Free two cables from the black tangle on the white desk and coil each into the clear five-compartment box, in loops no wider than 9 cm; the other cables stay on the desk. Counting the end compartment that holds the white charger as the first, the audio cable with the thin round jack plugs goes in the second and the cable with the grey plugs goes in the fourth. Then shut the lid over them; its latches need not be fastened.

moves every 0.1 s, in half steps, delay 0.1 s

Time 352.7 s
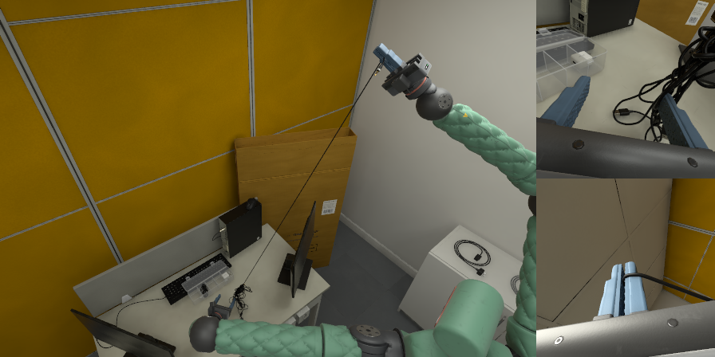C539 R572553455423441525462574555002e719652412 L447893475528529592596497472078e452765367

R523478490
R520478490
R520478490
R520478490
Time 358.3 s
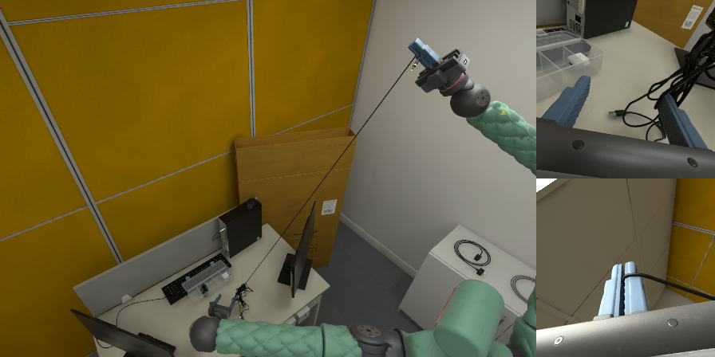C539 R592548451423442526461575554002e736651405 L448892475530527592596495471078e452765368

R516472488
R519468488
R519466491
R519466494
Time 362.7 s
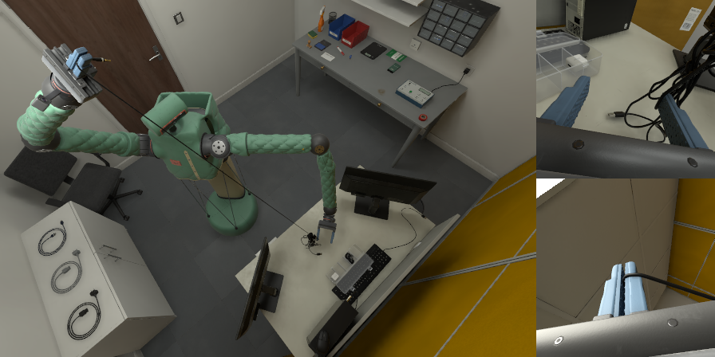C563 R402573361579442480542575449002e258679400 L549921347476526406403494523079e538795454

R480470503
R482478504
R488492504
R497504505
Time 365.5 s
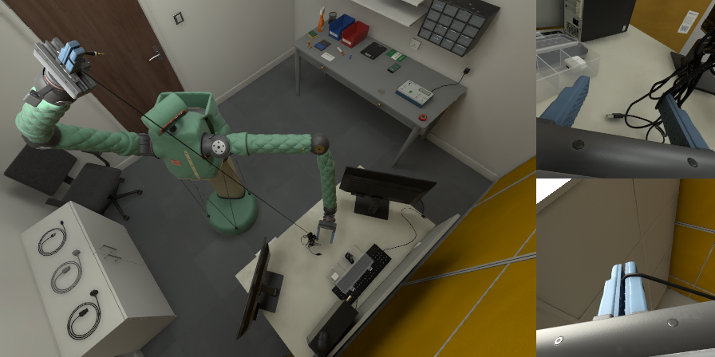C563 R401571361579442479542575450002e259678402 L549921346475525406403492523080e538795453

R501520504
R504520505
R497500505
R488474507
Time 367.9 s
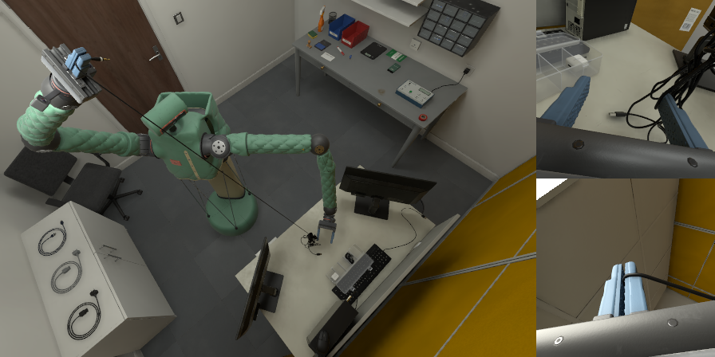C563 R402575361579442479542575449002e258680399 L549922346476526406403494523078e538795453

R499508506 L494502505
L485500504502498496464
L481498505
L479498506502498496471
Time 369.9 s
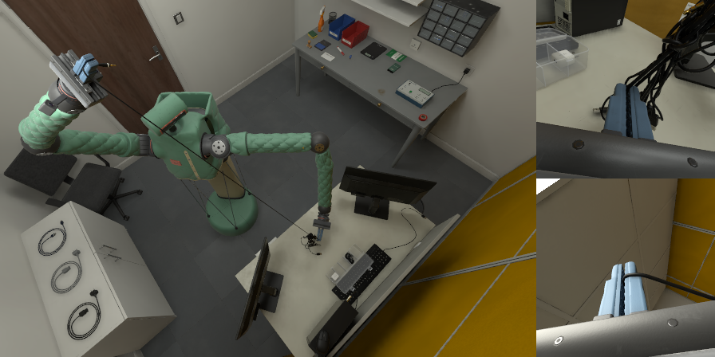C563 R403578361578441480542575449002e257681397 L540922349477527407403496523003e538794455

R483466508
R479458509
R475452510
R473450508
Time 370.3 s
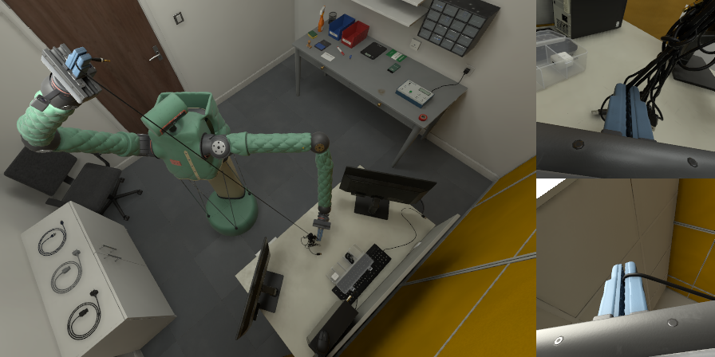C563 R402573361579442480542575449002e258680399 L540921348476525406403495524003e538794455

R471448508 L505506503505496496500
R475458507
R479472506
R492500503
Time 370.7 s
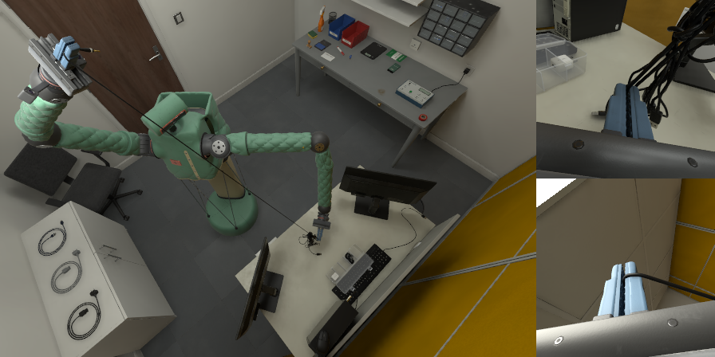C563 R400568361579442480542575450002e259677403 L540921348476525406403496523003e538793455

R504524502
R511536501 L504508502
R512538503
R502510506
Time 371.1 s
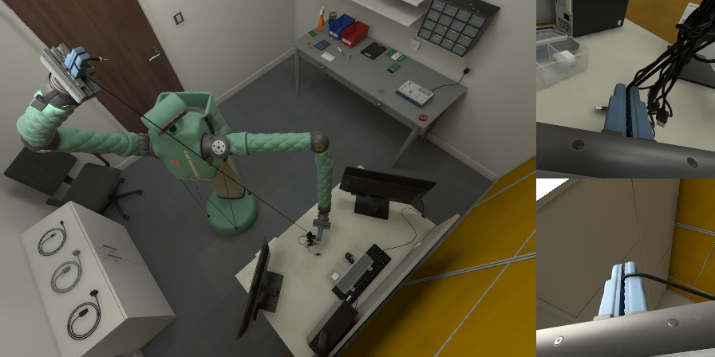C563 R402576361578441479542574448002e257681398 L541922348477527407403496522003e538794455

R489476509
R480458513
R476454511
R473452508
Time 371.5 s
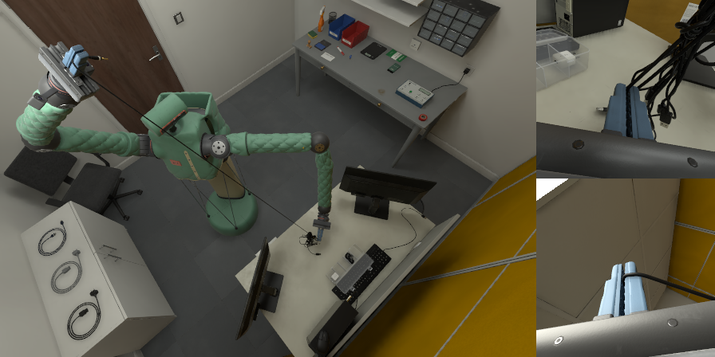C563 R401571361579442480542575449002e258678401 L540921348477526406403496523003e538793455

R474452505
R478462502
R484480502
R496506501
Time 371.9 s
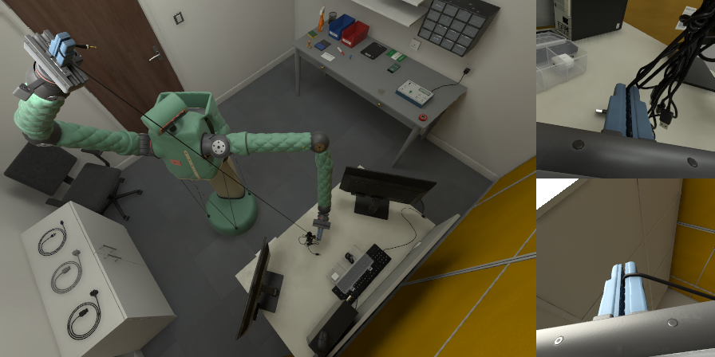C563 R399567362579442480542575449002e260677404 L540921348477525406403496523003e538793455

R505530503
R512542503
R514544502
R504514505
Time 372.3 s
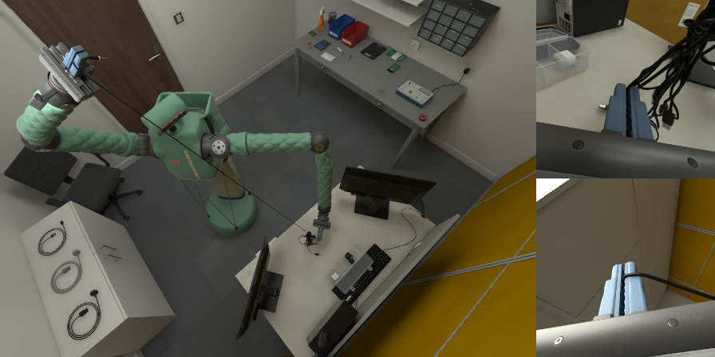C563 R402575361578441479542574448002e258679399 L541922348478527406403496522003e538794455

R488476507
R479454512
R476450511
R472448509
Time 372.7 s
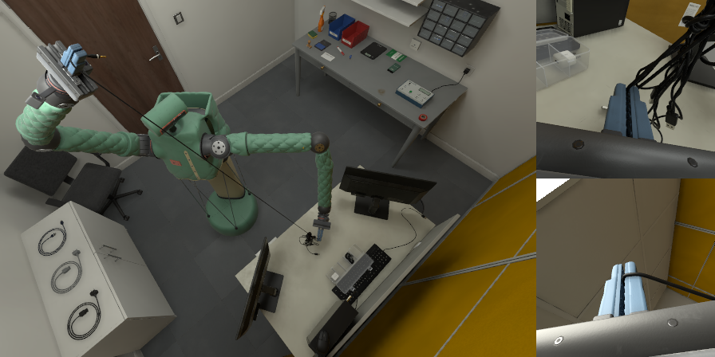C563 R400570361579442480542575449002e259678402 L541922348477526406403496522003e538793455

R471448505
R477462503
R481474502
R484480502
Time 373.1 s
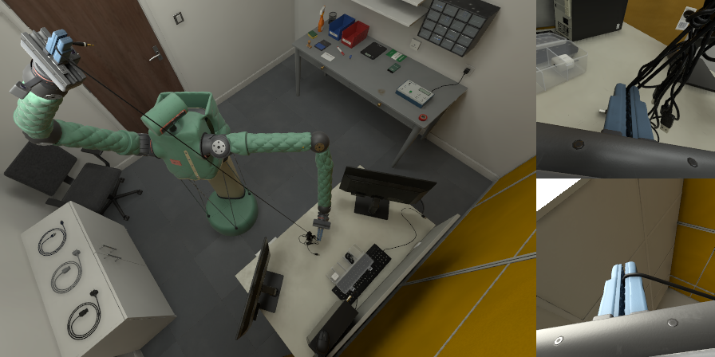C563 R398566362579442480542575450002e260676404 L540921348477525406403496523003e538793455

hold
hold
hold
hold
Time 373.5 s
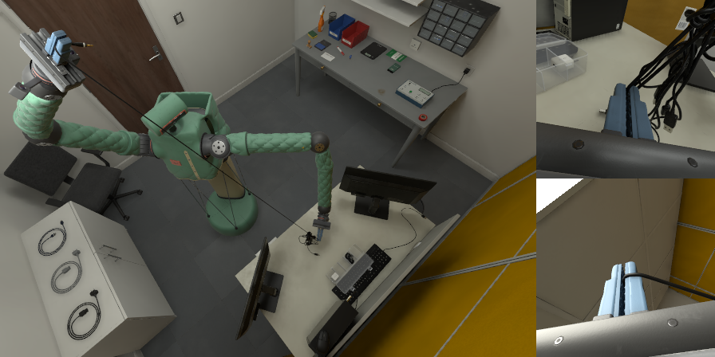C563 R398565361579442480542575450002e260676405 L540921348477525406403496523003e538793455

hold
hold
hold
hold
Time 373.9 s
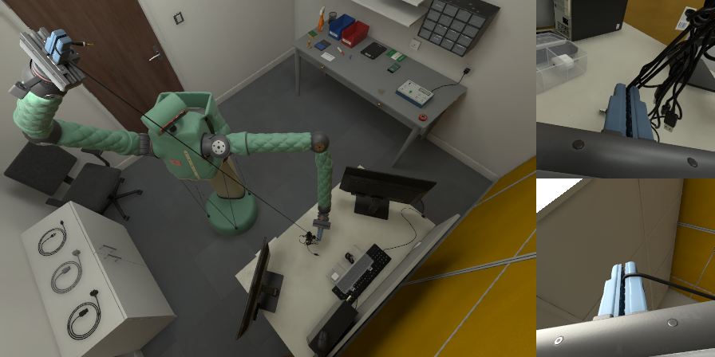C563 R398565361579442480542575450002e260676405 L540921348477525406403496523003e538793455

hold
hold
R494502505
R504520505
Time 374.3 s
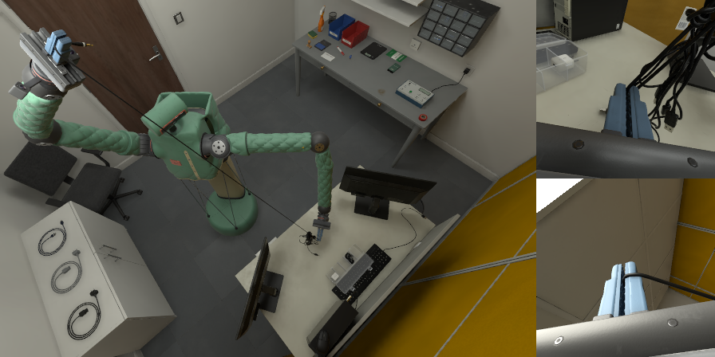C563 R398566361579442480542575450002e260676405 L540921348477525406403496523003e538793455

R511528501 L508510504
R520528500 L512506503504500499500
R534526498 L520502502504504499500
R548520500 L527500505506508498500
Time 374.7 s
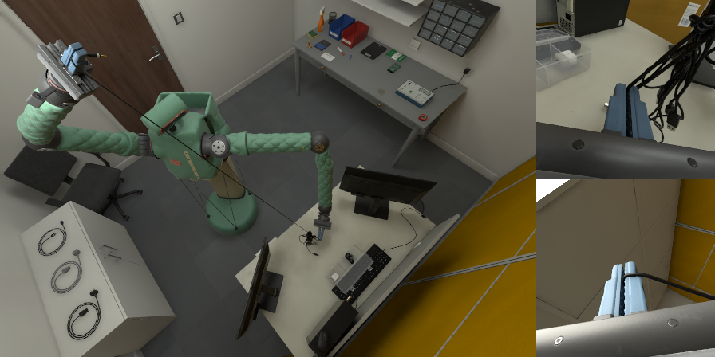C563 R402573361578441479542575448002e259679400 L542922349477528407403496523003e538794455

R558512503497500502500 L531500504506510498500
R562506502 L537498504505512496500
R564504501498502501500 L537496504503512498500
R564502498 L537496504503510498500
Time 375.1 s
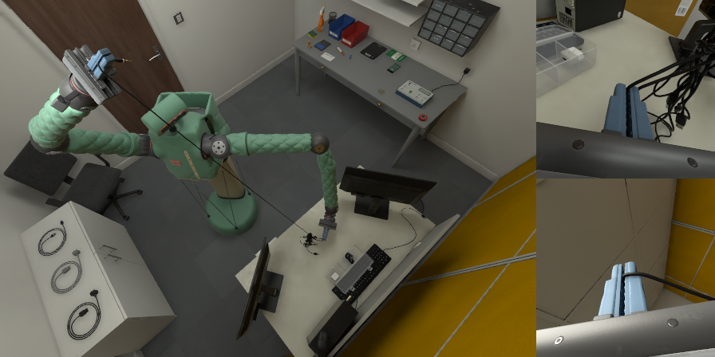C563 R418576360579442480541574447002e272679396 L551923349469532410405497532003e538794454

R562500497 L537498504506510498500
R562502497498500501500 L537498504506512498500
R562504497 L535500506505512496500
R560506499498502501500 L531504506505510496500
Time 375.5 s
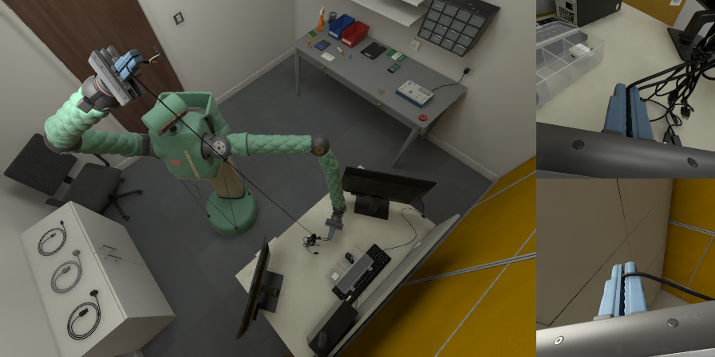C563 R433577358580443480540574446002e286680395 L559924350462536415408497540003e538796451

R553508499 L526508510506508498500
R547510501498500501500 L523514513506508498500
R537514502 L518518514506508495500
R534518501501500502500 L516520513508508494500
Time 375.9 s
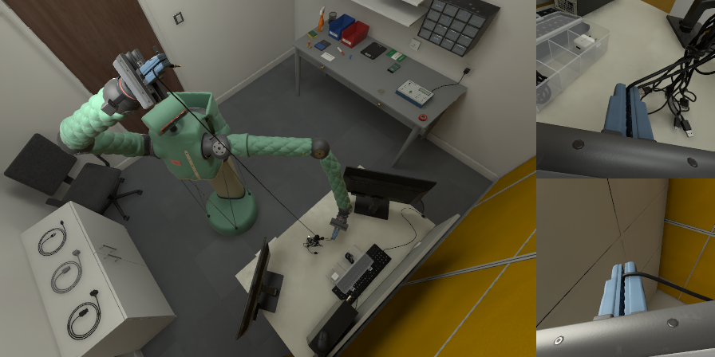C563 R444580357580444480539574446002e296681394 L564928352458541419411497545003e537799448

R528520501 L514520514506508495500
R528520503 L514520514506508495500
R528522503498500501500 L515522516506508495500
R528522501500500503500 L515522516508508497500
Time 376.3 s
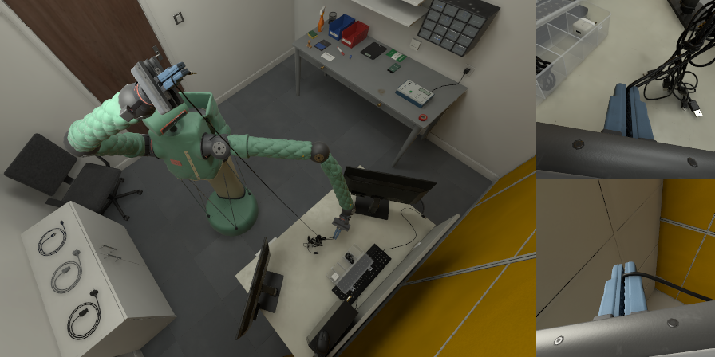C563 R450584356581444480538575446002e300682393 L567932354455545423413498550003e537802445

R528524501 L515524516508508497500
R530524502 L514522514508508494500
R527522502 L517520515508506494500
R524520501501500502500 L514518514506506495500
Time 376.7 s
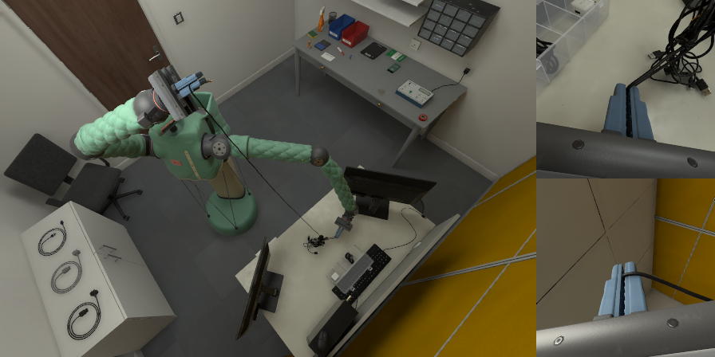C563 R458590355581445480537576446002e305685391 L571938357452551429416498555003e536806442

R527522502e549518497 L507510509503504498500
R524518501
R514510504 L498496504
R501502504498500501500
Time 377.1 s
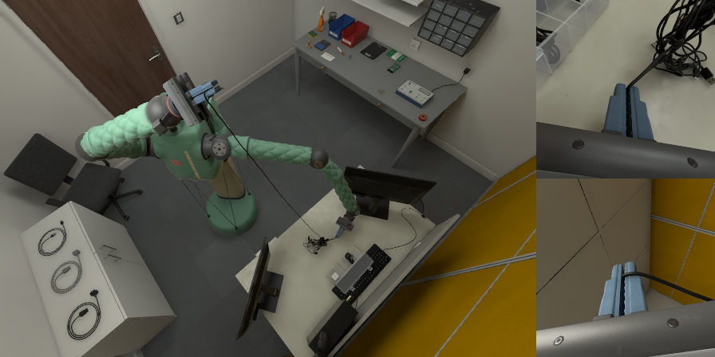C563 R464595354582446479537576447002e310687390 L573941358451553431418498557003e536809440

hold
hold
hold
hold
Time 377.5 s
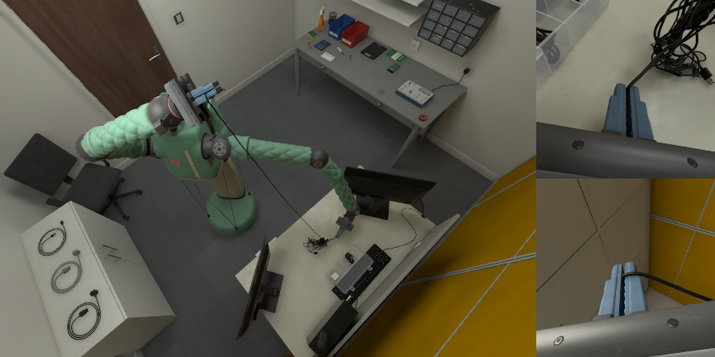C563 R464595354582447480536576447002e309687390 L573940358451553431418498557003e536809440

hold
hold
hold
hold
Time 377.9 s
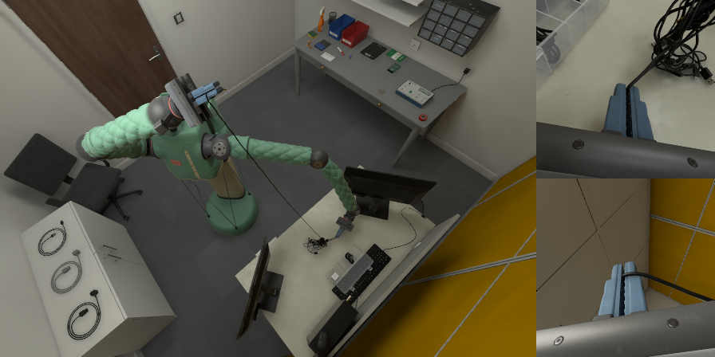C563 R464595354582447480536576447002e310687390 L573941358451553431418498557003e536809440

hold
hold
hold
hold
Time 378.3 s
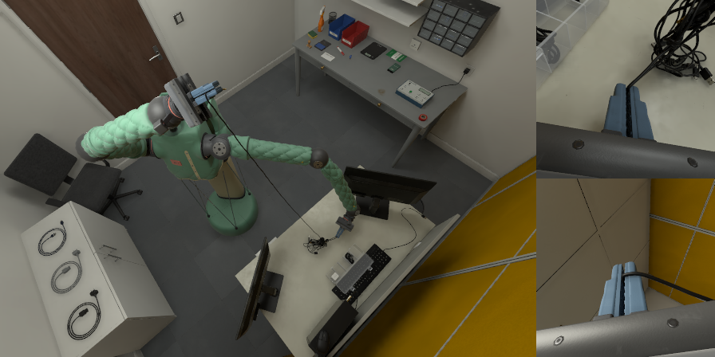C563 R464595354582447480536576447002e309687390 L573941358451553431418498557003e536809440

hold
hold
hold
hold
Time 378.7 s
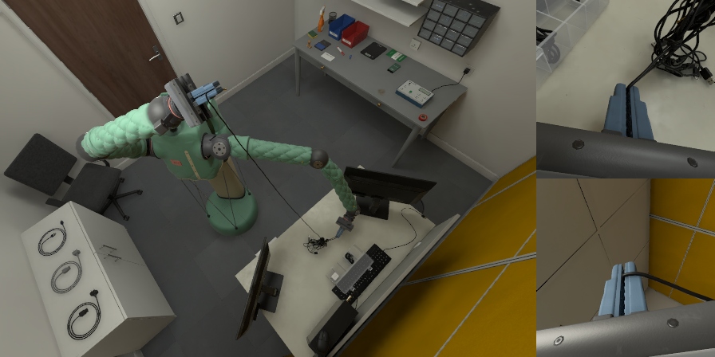C563 R464595354582447480536576447002e310687390 L573941358451553431418498557003e536809440

hold
hold
hold
hold
hold
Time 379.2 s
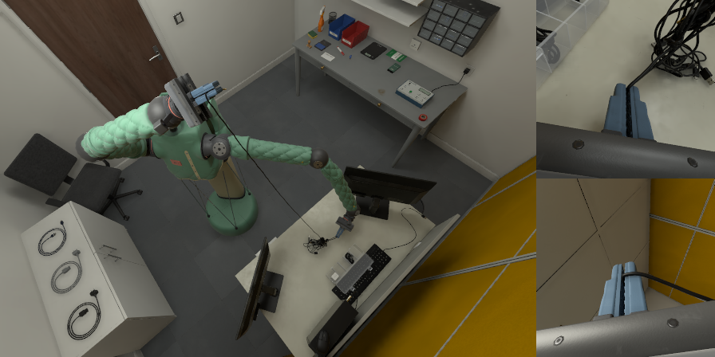C563 R464595354582447480536576447002e310687390 L573941358451553431418498557003e536809440

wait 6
L497496502500500500519
hold
hold
hold
hold
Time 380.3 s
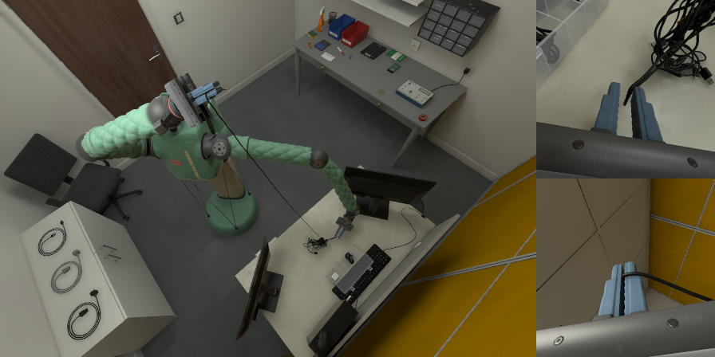C563 R464595354582447480536576447002e310687390 L573941358451553431418498557022e536809440

hold
hold
L498494501
L500492503500500500503
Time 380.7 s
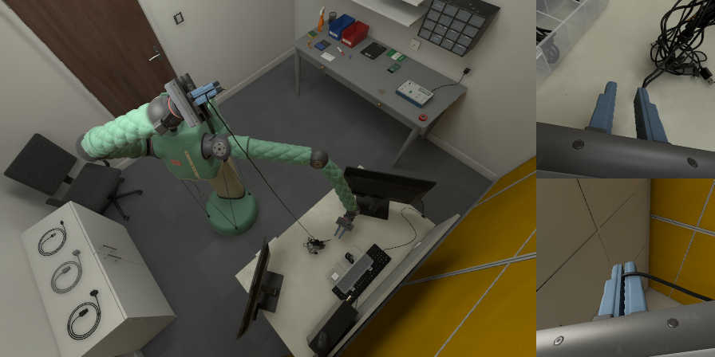C563 R464595354582447480536576447002e310687390 L573941358451553431418498557022e536809440

L502486506
L502480509
L504468512
R495496507 L506454513500500500504
